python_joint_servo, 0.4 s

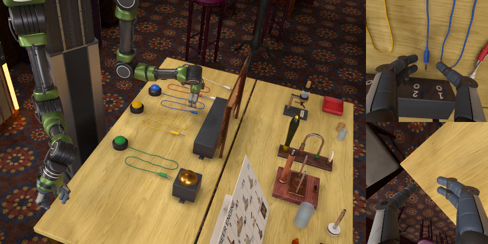R joints 14 9 99 -39 -94 -112, 502 -399 122, 0 0 -100, 0 100 0, 40, tips 0 -29 145, 12 28 147, -12 28 147. L joints 38 -10 111 -40 -95 -102, 290 474 72, 0 0 -100, -54 84 0, 37, tips 0 28 145, 12 -26 147, -12 -26 147. Torso joints 681. Base. Camera 1408 -619 1277, -56 51 -65, 63 77 7
right.servo_j([0.250, 0.156, 1.723, -0.674, -1.649, -1.952])
right.gripper.move(0.040)
right.move_thumb(0.000, -0.029, 0.145)
right.move_index(0.012, 0.028, 0.147)
right.move_middle(-0.012, 0.028, 0.147)
left.servo_j([0.667, -0.178, 1.942, -0.695, -1.656, -1.773])
left.gripper.move(0.037)
left.move_thumb(0.000, 0.028, 0.145)
left.move_index(0.012, -0.026, 0.147)
left.move_middle(-0.012, -0.026, 0.147)
torso.move(0.681)
base.move(0.000, 0.000, 0.000)

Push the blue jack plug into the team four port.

right.move_index(0.012, 0.028, 0.146)
right.move_middle(-0.012, 0.028, 0.146)
left.servo_j([0.664, -0.180, 1.812, -0.691, -1.558, -1.675])
left.gripper.move(0.019)
left.move_thumb(0.000, 0.019, 0.144)
left.move_index(0.012, -0.019, 0.146)
left.move_middle(-0.012, -0.019, 0.146)
